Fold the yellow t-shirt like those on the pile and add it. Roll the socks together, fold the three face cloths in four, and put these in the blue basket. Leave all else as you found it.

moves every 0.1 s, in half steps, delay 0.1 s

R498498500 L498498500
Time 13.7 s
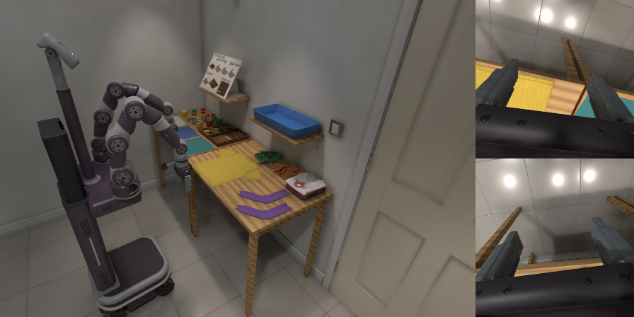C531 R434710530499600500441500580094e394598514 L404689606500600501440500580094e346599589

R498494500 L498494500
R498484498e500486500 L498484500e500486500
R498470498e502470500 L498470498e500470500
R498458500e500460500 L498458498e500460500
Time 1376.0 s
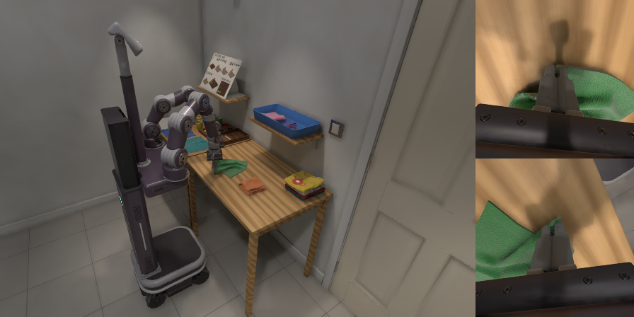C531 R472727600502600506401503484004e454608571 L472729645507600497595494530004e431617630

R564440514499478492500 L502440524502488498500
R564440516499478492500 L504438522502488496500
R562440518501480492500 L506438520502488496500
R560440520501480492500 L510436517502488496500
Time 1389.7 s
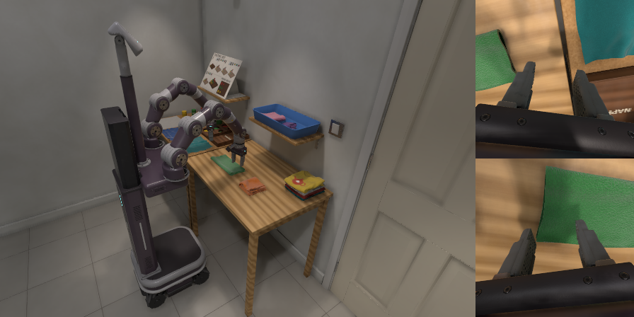C531 R506726612496600505422494563056e472620573 L457712680504600501479500598052e417609644

R489506495500530502500 L471490513500470500500
R489508493500530502500 L471490515500470500500
R489508495500528502503 L471490513502472498500
R494506497502522502500 L477492510502478498500
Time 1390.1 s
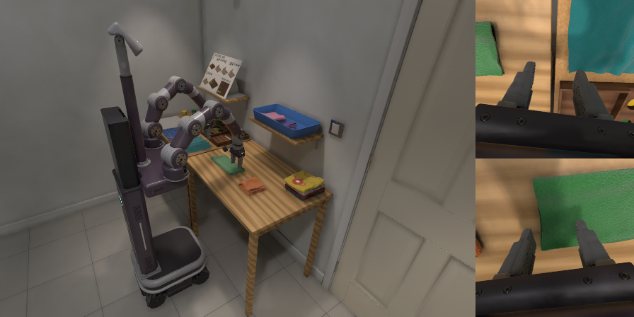C531 R503727611496600506439493579056e472620573 L451710683504600502457500590052e413606644

R494504497500514500500 L486494505500486500500
R498502496500508500500 L494496501
L498498498500498500500
L498498498
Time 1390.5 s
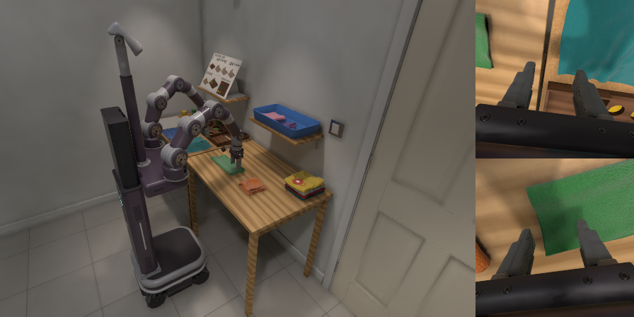C531 R502729611496600506449493586059e472620573 L448709685505600503447500585052e410605645

R498498498
hold
hold
hold
R500506500
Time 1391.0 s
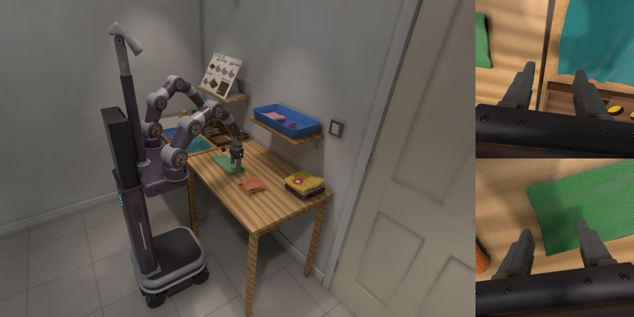C531 R502729611496600506450493586059e471620573 L448709685505600503446500584052e410605645

R502516502500498500500
R502530504
R502538504
R500534502
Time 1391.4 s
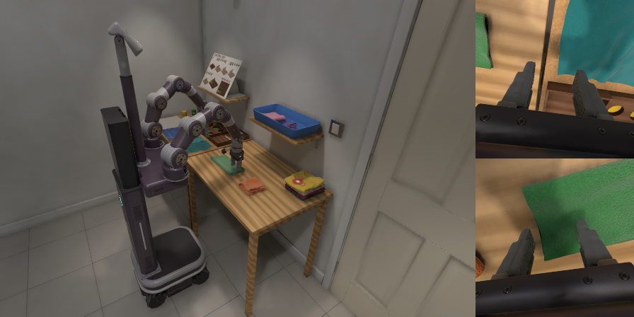C531 R503734612496600506449493586059e473623575 L448709685505600503446500584052e410605645

R498522500
R498510498
hold
hold
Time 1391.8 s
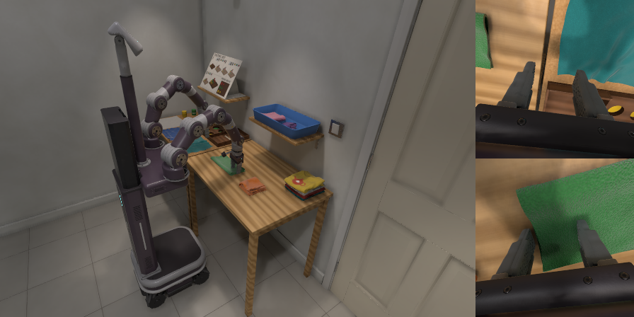C531 R503738612496600506449493586059e474627576 L448709685505600503446500584052e410605644

hold
R500500498
R500502498
R500506498
R500506500
R498506500500498500497
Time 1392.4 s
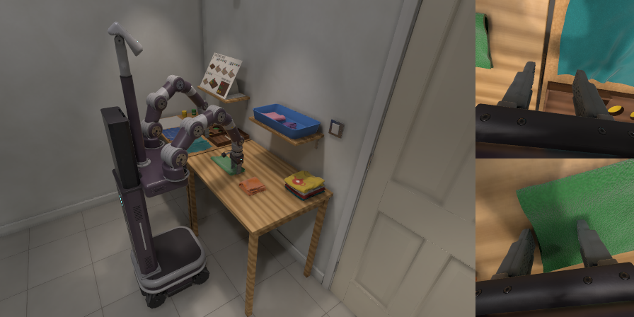C531 R503739612496600506449493586059e474628577 L448709685505600503446500584052e410605645

R498506498500498500496
R500506498
R500506498498500498503
R498506498
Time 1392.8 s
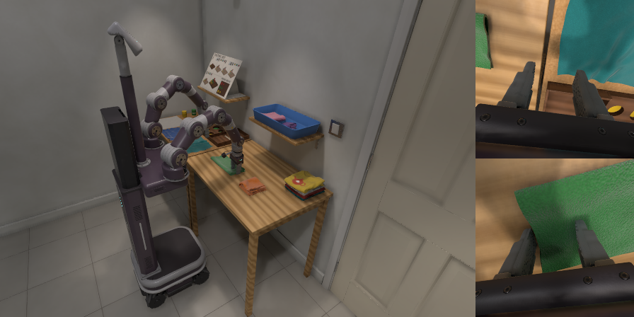C531 R503740612496600507448492585055e475628577 L447709685505600503446500584052e410605645

R498506498500500500497
hold
hold
hold
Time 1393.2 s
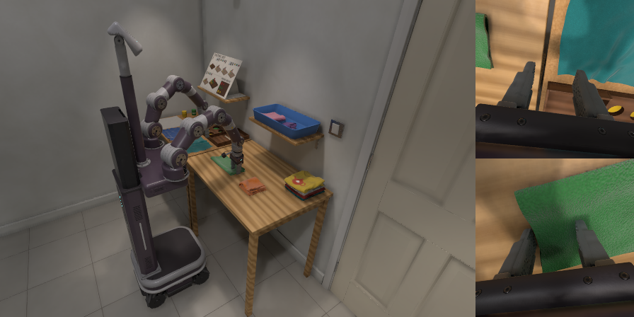C531 R503740612496600507448492585055e474628577 L448709685505600503447500584052e410605645

hold
R498504498498500500496
R496506500
hold
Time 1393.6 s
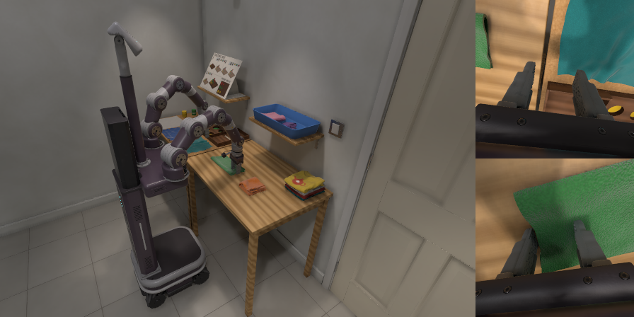C531 R503740612496600506448492585051e474628577 L447709685505600503446500584052e410605645

hold
R498504498500500498496
hold
R498506498
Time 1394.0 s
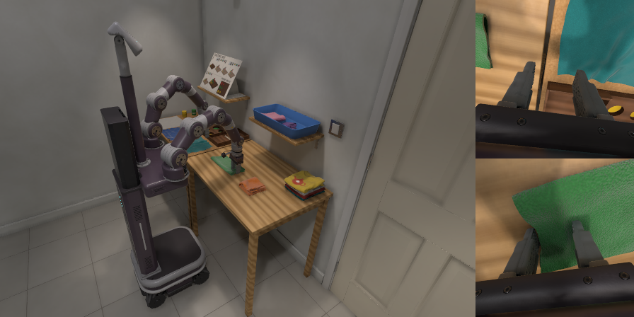C531 R503740613496600507448492585047e474628577 L447709685505600503446500584052e410605645

hold
R498506498498500500496
R496506498
hold
